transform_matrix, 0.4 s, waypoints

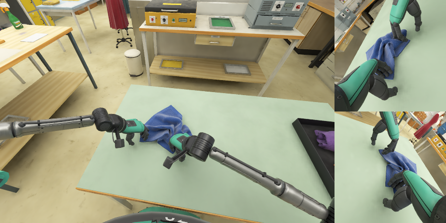R 360 12 820, -6 -4 -100, 79 61 -7, 41, tips 15 20 124, 21 75 126, 4 75 125, -12 76 122, -28 77 109. L 398 195 819, -5 6 -100, -66 75 8, 41, tips 15 -19 124, 21 -75 125, 4 -74 125, -12 -75 122, -28 -76 109. Base. Head 9 46. Camera 99 12 1383, 65 10 -75, 15 -99 -1
right matrix: -0.614 0.787 -0.056 0.360 0.789 0.613 -0.043 0.012 0.000 -0.071 -0.997 0.820; gripper: 0.041; thumb: 0.015 0.020 0.124; index: 0.021 0.075 0.126; middle: 0.004 0.075 0.125; ring: -0.012 0.076 0.122; little: -0.028 0.077 0.109
left matrix: -0.748 -0.661 -0.050 0.398 -0.663 0.746 0.058 0.195 -0.001 0.076 -0.997 0.819; gripper: 0.041; thumb: 0.015 -0.019 0.124; index: 0.021 -0.075 0.125; middle: 0.004 -0.074 0.125; ring: -0.012 -0.075 0.122; little: -0.028 -0.076 0.109
base: 0.000 0.000 0.000
head: 0.150 0.800

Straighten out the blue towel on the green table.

right matrix: -0.692 0.719 -0.065 0.351 0.722 0.690 -0.055 -0.021 0.005 -0.085 -0.996 0.815; gripper: 0.040; index: 0.021 0.074 0.125; middle: 0.004 0.074 0.125; ring: -0.012 0.075 0.122
left matrix: -0.783 -0.620 -0.051 0.386 -0.623 0.780 0.068 0.204 -0.003 0.085 -0.996 0.816; gripper: 0.040; middle: 0.004 -0.075 0.126; ring: -0.013 -0.074 0.122; little: -0.027 -0.077 0.109
